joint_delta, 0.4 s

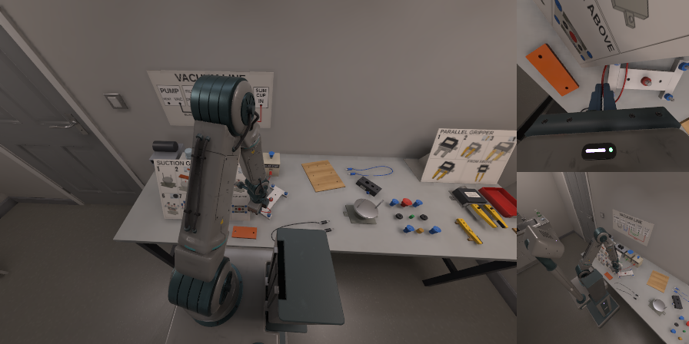R joints 102 32 -7 138 31 7 -115, -55 -329 71, -3 -7 -100, -40 -91 8, 3. Torso joints 599. Base. Head -87 48. Camera -72 71 789, 3 -66 -75, -100 -5 0

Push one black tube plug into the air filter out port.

R684510691575387337394497 B500500500 E500500
